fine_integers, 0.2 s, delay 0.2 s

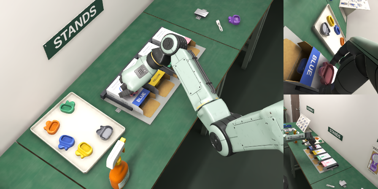R 647 -134 65, 48 -8 -87, 19 98 1, 39, tips 19 16 149, 20 94 150, 8 54 76, -13 51 68. Base. Camera 147 403 1008, 38 -46 -80, -80 -60 -3
64651,-13400,6539,2538,26175,-529,3903,1938,1589,14874,1962,9416,15019,793,5389,7596,-1341,5141,6760,0,0,0

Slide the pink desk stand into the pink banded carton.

64600,-13332,7079,2525,26145,-570,3948,1936,1545,14874,1964,9602,15019,793,5325,8471,-1337,4833,7687,0,0,0
